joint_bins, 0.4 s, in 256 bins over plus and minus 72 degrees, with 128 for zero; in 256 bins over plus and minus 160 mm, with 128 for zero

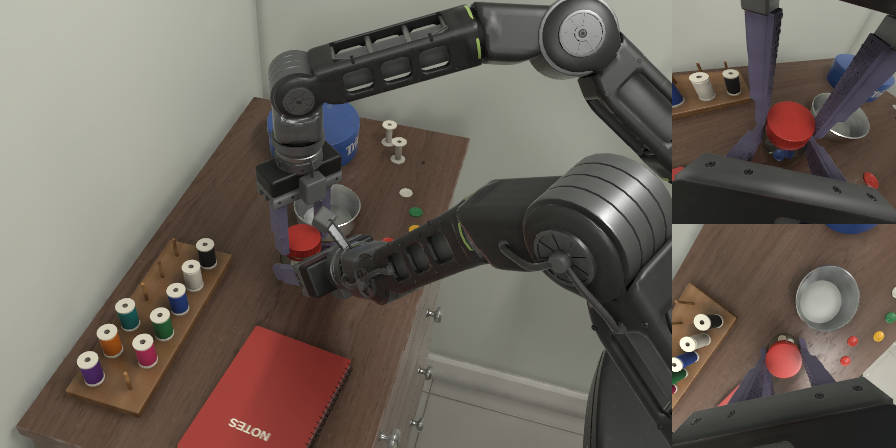R joints 3 47 23 68 -37 76 -116, 620 -138 83, 0 1 -100, -62 -78 0, 56. L joints -39 50 -16 105 -15 -16 4, 621 -139 27, 63 -47 -62, -60 -80 0, 67. Torso joints 577. Camera 343 568 833, 22 -69 -69, -95 -31 1

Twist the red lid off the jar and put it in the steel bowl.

129 128 131 127 126 130 97 107 128 128 128 128 128 128 128 132 129
